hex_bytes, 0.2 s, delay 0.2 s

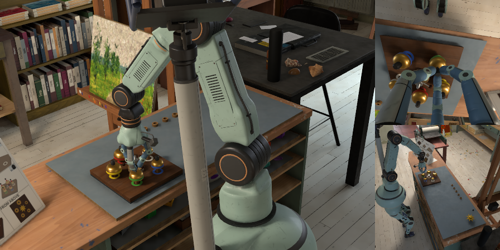R -196 872 1301, 0 100 0, -93 0 -37, 10, tips 0 -12 146, 12 7 146, -12 7 147. Base. Camera 1877, -2 49 87, 100 3 0

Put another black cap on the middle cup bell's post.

7FD802834800800800FFF800800800800800800800800800800800800
